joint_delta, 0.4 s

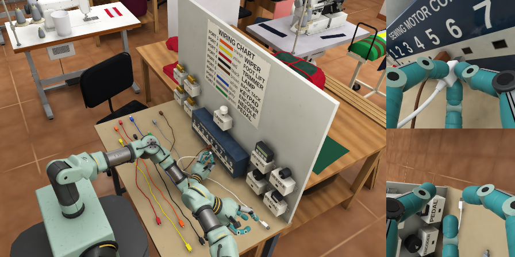R joints 119 42 -104 128 105 -124 -28, 536 -257 284, 70 -37 -62, -55 28 -79, 33, tips 0 -26 152, 20 11 146, -20 12 146. L joints 80 15 -125 78 50 -127 -98, 696 234 70, 81 59 1, 59 -80 -4, 10, tips 0 13 147, 13 -3 143, -13 -2 142. Torso joints 299. Base. Camera 35 -682 1287, 39 63 -68, 86 -51 2

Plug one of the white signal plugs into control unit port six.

R499500500500499500500501t500500500i500500500m500500500 L504488493469496537477490t500499499i476503486m523503485 B500500500
